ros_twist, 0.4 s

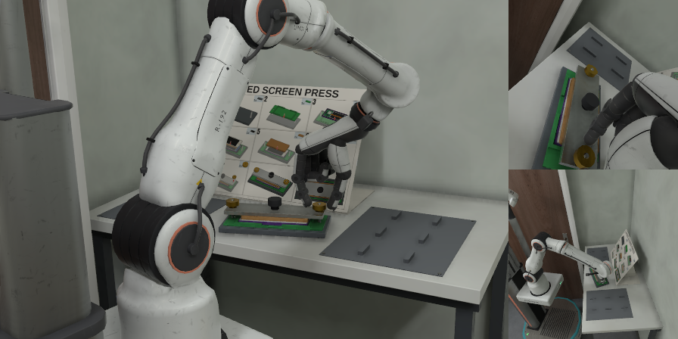R 568 107 66, -1 6 -100, -25 97 6, 17, tips 17 39 177, 26 91 178, 9 63 98, -14 58 88, -31 57 79. Base. Camera -497 -710 519, 70 66 -27, 68 -73 -3

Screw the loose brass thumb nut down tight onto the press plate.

twist: {linear: {x: 0.000, y: 0.000, z: 0.000}, angular: {x: 0.00, y: 0.00, z: 0.00}}
gripper: {position: 0.000}
thumb: {thumb_x: -0.014, thumb_y: 0.035, thumb_z: 0.001}
index: {index_x: 0.019, index_y: -0.033, index_z: -0.001}
middle: {middle_x: 0.000, middle_y: 0.000, middle_z: 0.000}
ring: {ring_x: 0.000, ring_y: 0.000, ring_z: 0.000}
little: {little_x: 0.000, little_y: 0.000, little_z: 0.000}
cmd_vel: {linear: {x: 0.000, y: 0.000}, angular: {z: 0.000}}
